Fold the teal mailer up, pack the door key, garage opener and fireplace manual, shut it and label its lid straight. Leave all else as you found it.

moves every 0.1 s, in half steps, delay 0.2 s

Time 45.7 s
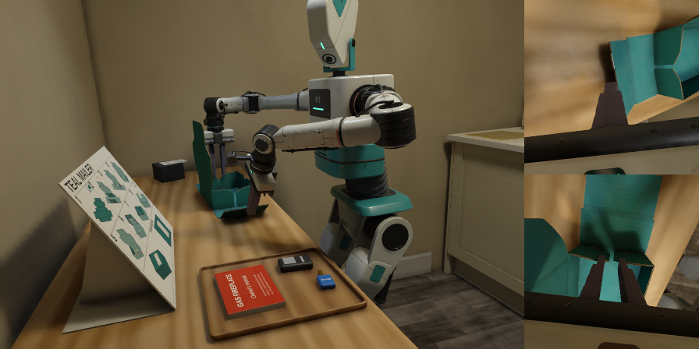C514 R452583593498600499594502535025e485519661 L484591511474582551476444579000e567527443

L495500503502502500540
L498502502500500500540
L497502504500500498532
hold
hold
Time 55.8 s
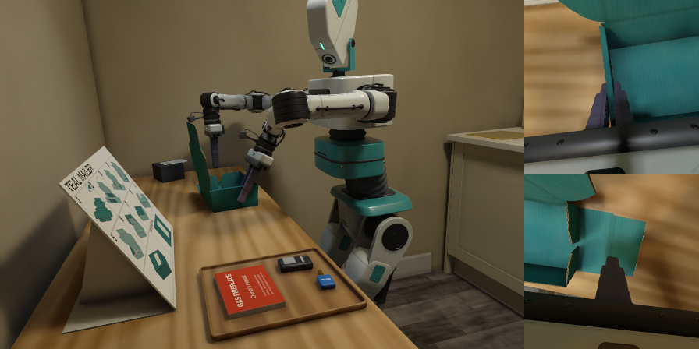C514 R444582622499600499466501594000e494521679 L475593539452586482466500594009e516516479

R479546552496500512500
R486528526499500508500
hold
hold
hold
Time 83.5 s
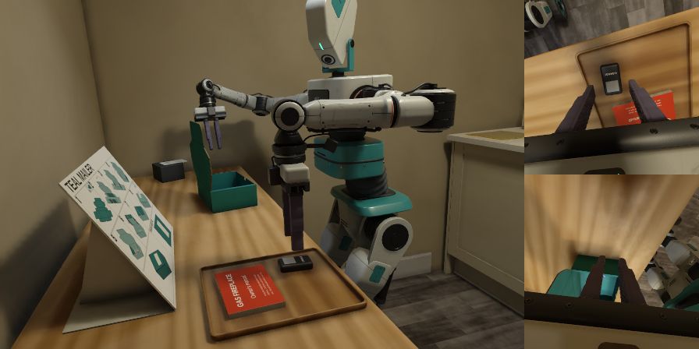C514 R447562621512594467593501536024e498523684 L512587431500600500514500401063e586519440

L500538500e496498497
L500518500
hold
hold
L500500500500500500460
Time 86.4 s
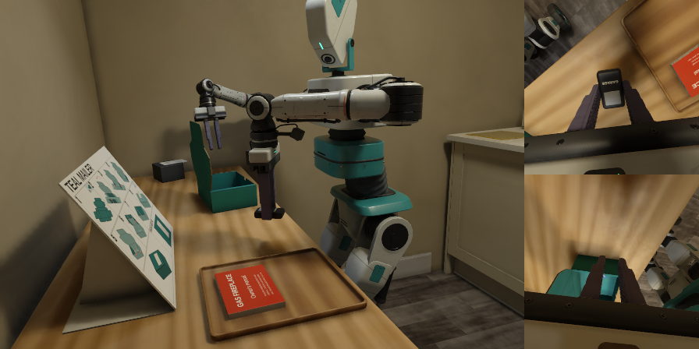C514 R447562621512594467593501536024e498523684 L497579472500600499470500405041e566513443

L460482616502534500500
L460484616502536500500
L460484614502536500500e414480551
L462484614502536500500e415478561
L460484614502536502500
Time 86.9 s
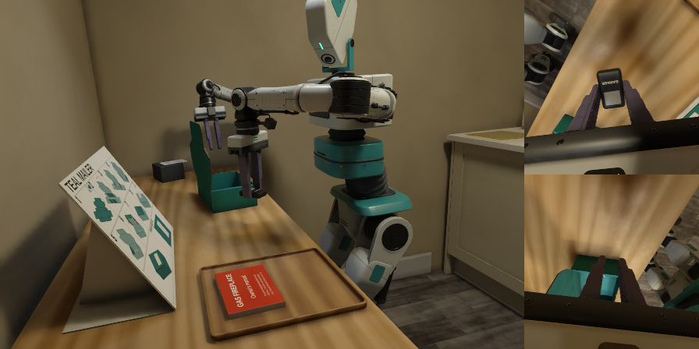C514 R447562621512594468593500536024e498523684 L486575504501600500440500420041e542509453

L460484614502536502500
L460488614500536500500
L456492613500536500500
L454500613502534502500
L457510607502532502500
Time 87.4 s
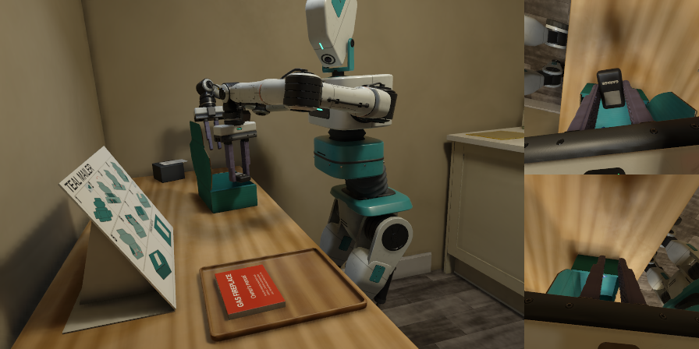C514 R447562622512594468593501536024e498523684 L474571538501600500414501449041e519506476

L463524594502530502500
L476558557502518502500
L491588519502506502500
L498590498e496536499
L499576496e498534498
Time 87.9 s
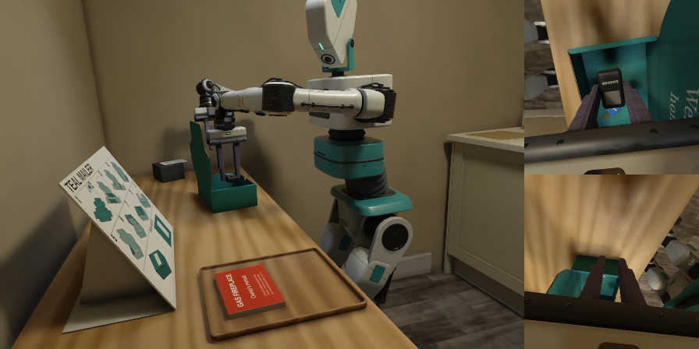C514 R447562621512594467593501536024e498523684 L467586555501600500407501465041e510513494

L500558500e498526502
L500542500500500500516e500518500
L500520498e498514500
L500506498e500506498
hold
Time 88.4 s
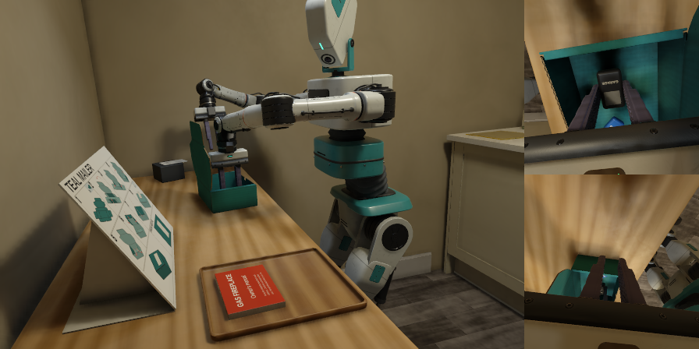C514 R447562621512594467593501536024e498523684 L467598555501600500407501465049e509519494

hold
hold
L500462500
L500420500
L500388498
L504382488
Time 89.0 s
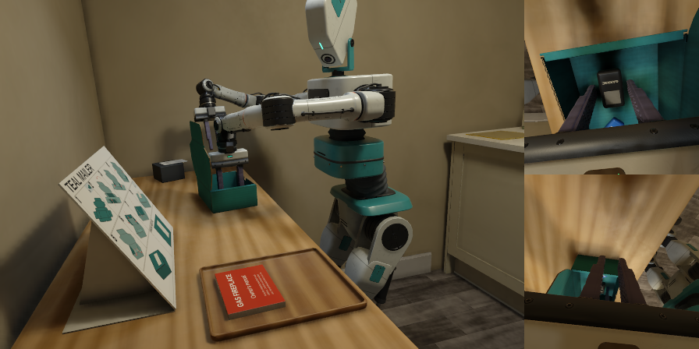C514 R447562621512594467593500536024e498523684 L467592555500600500407500464057e510515493

L519416448
L537464406500502500500
L546492385
L547498381500502498500
L547500383498502498500
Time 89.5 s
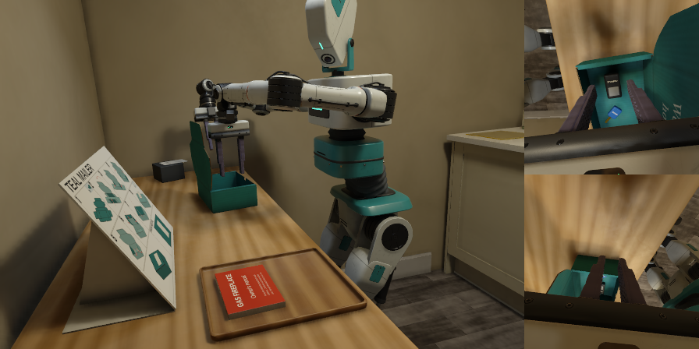C514 R447562621512594467593501536024e498523684 L474571537499600501406500465057e519506477

L547502381498502498540e578502416
L541504379498502498540e584506423
L531504377500502498540e582512435
L519508375500502498540e578512446
L512510374498502500540
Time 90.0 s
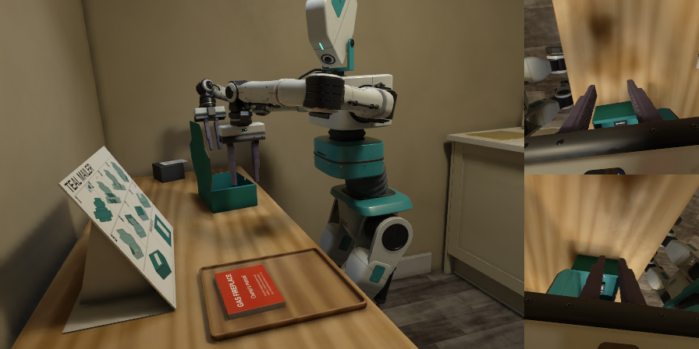C514 R447562621512594467593501536024e498523684 L485571504500600501406500467057e541509454

L504508373498500500540
L500508373498500500528
L499510375498502500500
L499510375
L499508375498502500500
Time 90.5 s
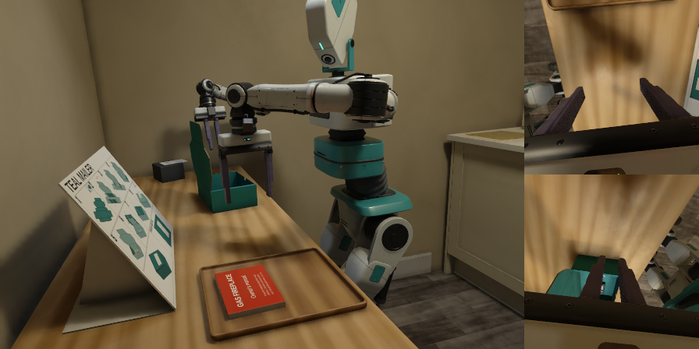C514 R447562621512594467593501536024e498523684 L487574473500600501405500468122e558513445

L499510375
L500510373498502500500e504496499
L498508372
L497508374498502502500
L497510378
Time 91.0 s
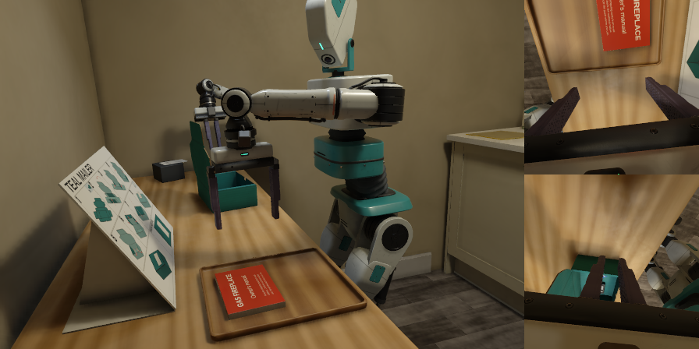C514 R447562621512594467593501536024e498523684 L487576434501600501405501470123e561514444

L497508395
L495504419498502500500
L496502455
L496500485
hold
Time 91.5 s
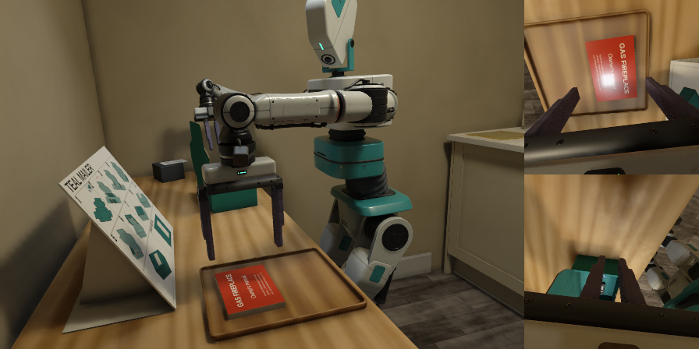C514 R447562621512594467593501536024e498523684 L488578410501600502404501471123e551514448

hold
hold
hold
L498532502500500502496
L498564502
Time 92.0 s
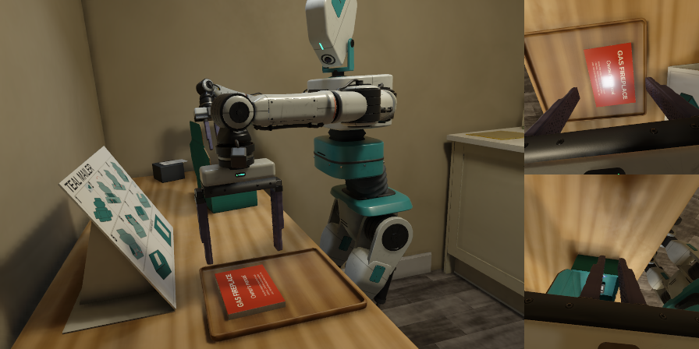C514 R447562621512594467593501536024e498523684 L487578409501600500404501471123e551514448

L500574502
L498568502
L500554502
L500538500
L500518500
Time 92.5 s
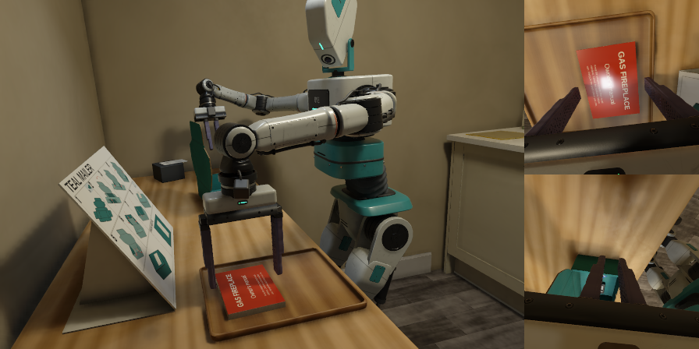C514 R447562621512594467593501536024e498523684 L487594410500600501404500471119e551521447

L500504500
L500500500
L500500500498500500460
L500500500500500500460
L500500500500500500460
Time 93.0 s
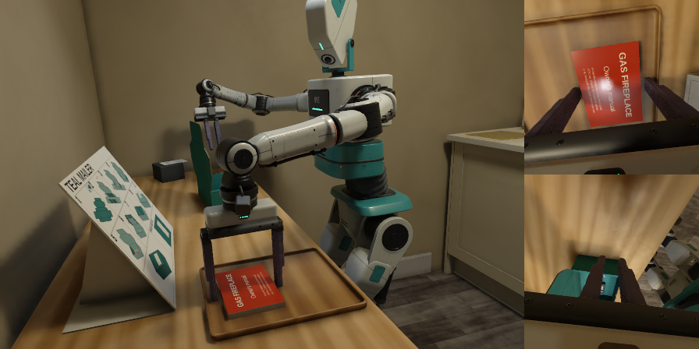C514 R447562621512594467593501536024e498523684 L487598410500600500404500471119e551522447

L500500500
L500500500500500500460
L500500500500500500490
L500500500500500500490
L500500500500500500490
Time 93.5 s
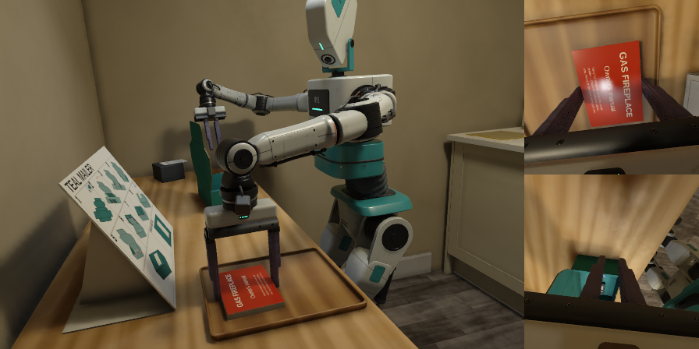C514 R447562621512594467593501536024e498523684 L487598410500600500404500471104e551522447

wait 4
L500464502
L500430512
L499428548
L500448587
L501464611500498500500e544484486
L501476623e534488491
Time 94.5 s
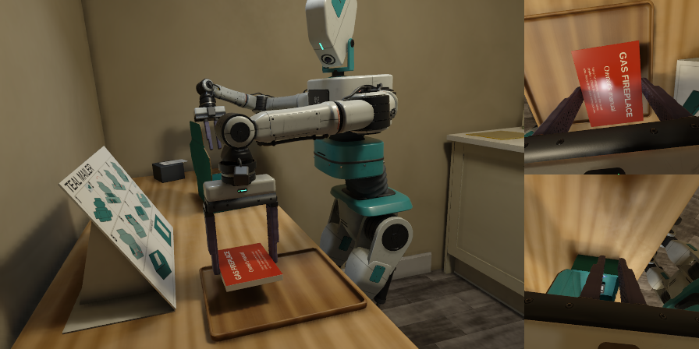C514 R447562621512594467593500536024e498523684 L487584423499600499404499471104e558517445

L502482628e517490496
L500482627502498500500e506494499
L500482627e492496503
L500482627e483492506
L500482627502498500500e472486510
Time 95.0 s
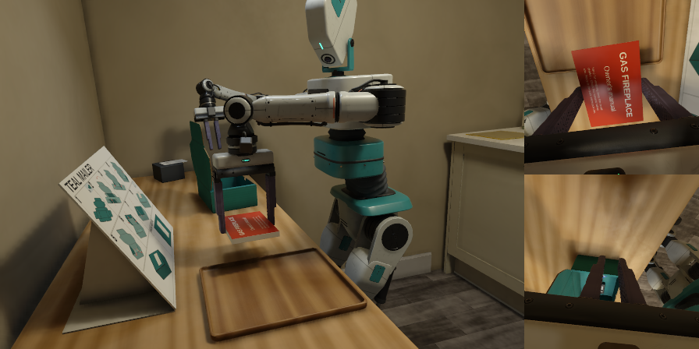C514 R447562621512594467593500536024e498522684 L487579454498600498405498469104e562514444

L498480627
L501482625502498500500
L501482625
L499482625502500502500
L492482626
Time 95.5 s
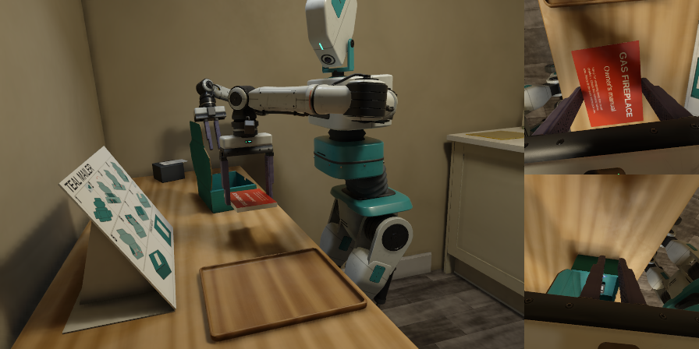C514 R447562621512594467593500536024e498523684 L487574492498600499405497468104e551511448

L481488623500498500500
L465494620e414482567
L455502617502498502500e416484577
L452504614
L450508614502498502500
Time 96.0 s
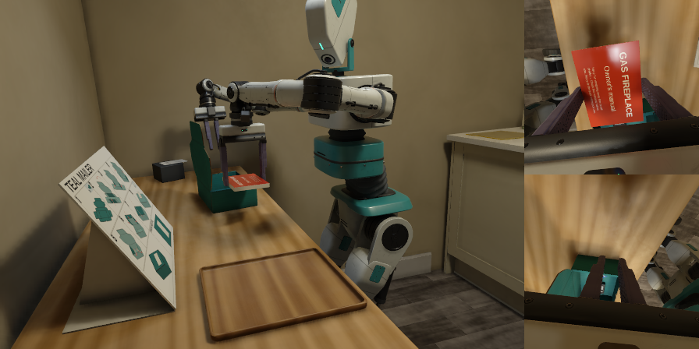C514 R447562621512594468593501536024e498523684 L480572522497600498406497466104e528507465

L447508616
L446508614499498504500
L448508612
L454508597
L463506576
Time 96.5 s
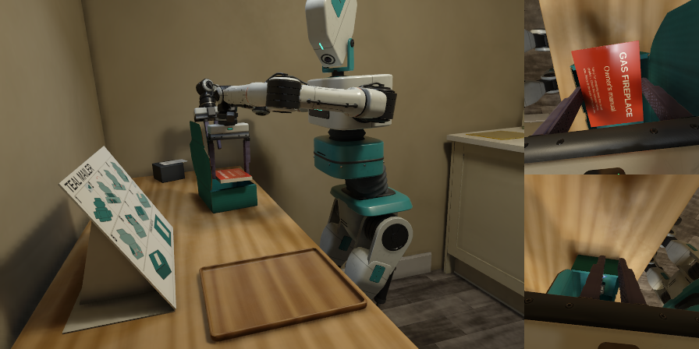C514 R447562622512594468593501536024e498523684 L466574553496600498407496465104e511507493

L478502541
L490500513
hold
hold
hold
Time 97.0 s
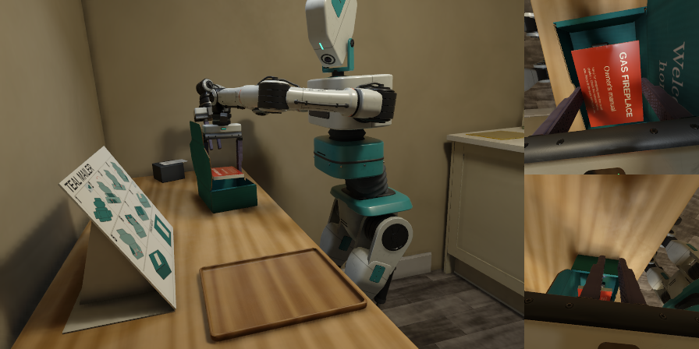C514 R447562621512594467593501536024e498523684 L461575564495600498407495465104e508509505

hold
hold
L500498498
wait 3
L500528500
L500558500500498502500
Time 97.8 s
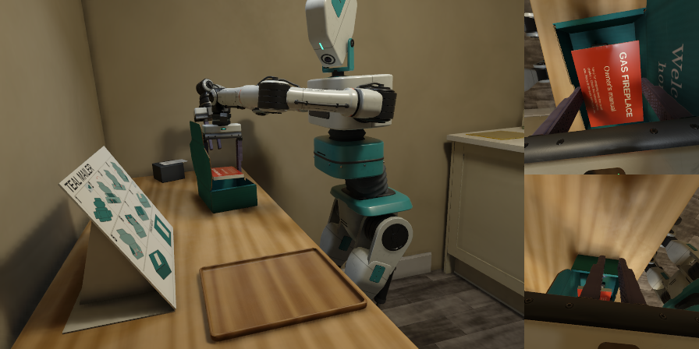C514 R447562621512594467593501536024e498523684 L460575564495600498407495465104e508508504

L500568500
L500558498
L500546498
L500536500500500500510
L500518502500500500508
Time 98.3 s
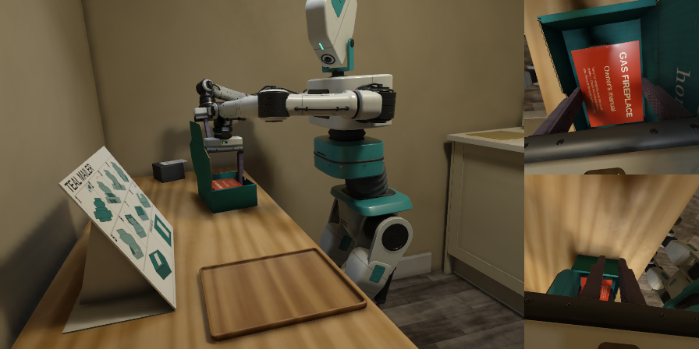C514 R447562621512594467593501536024e498523684 L461589564495600498407494464104e507516504

hold
L500498500
hold
hold
hold
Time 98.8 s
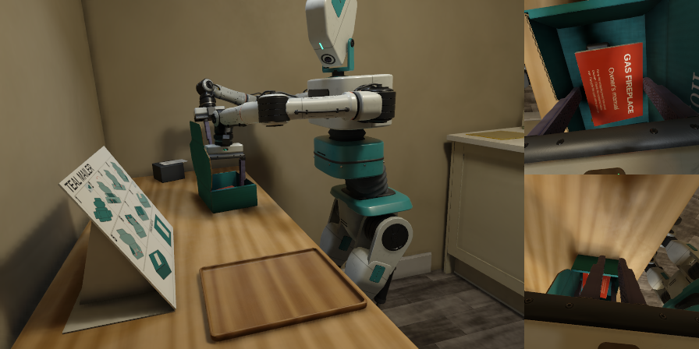C514 R447562621512594467593501536024e498523684 L460593564495600498407494464112e507517504

hold
hold
L502468500
L504434501
L504412501
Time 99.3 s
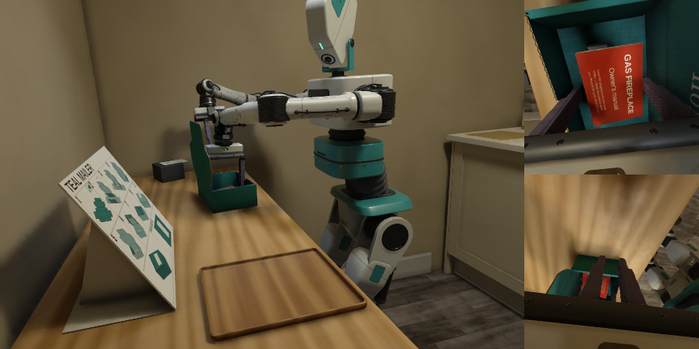C514 R447562621512594467593501536024e498523684 L461592564495600498407495464112e507516504

L509406495502500500460
L529418468508500503460
L549436438513500506460
L555444421519502509460e557478369
L550444418523504511465
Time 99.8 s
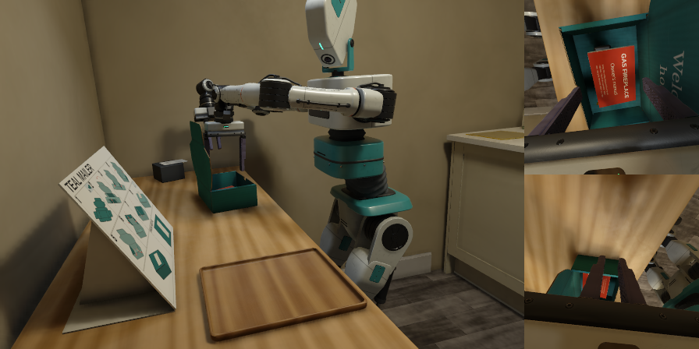C514 R447562622512594467593501536024e498523684 L465569559492600502407493464096e512505491

L530430428534504515500
R501502496502500500516 L505414434546506521500
R507508477 L489406436553506526500
R516516456 L478406442557506528496
R525524435502500500500 L448414456557508528500
